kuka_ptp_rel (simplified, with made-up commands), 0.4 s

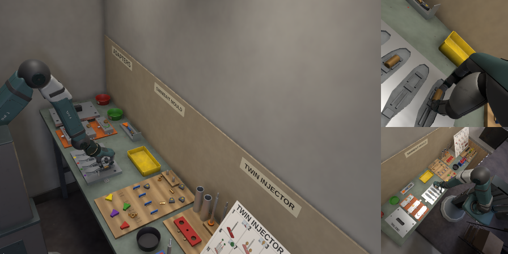R joints 88 38 127 -22 2, 96 -479 34, 2 0 -100, 1 -100 0, 10, tips 14 29 124, 15 63 126, 6 45 63. Torso joints 628. Base. Camera -973 -79 1069, 63 -53 -57, -57 -81 12

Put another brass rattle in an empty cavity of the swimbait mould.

PTP_REL {A1 0.00, A2 0.11, A3 -0.04, A4 -0.07, A5 0.00}
GRIP(10.3)
SET_thumb({thumb_x -0.9, thumb_y -13.5, thumb_z 3.0})
SET_index({index_x -1.5, index_y 11.7, index_z 3.2})
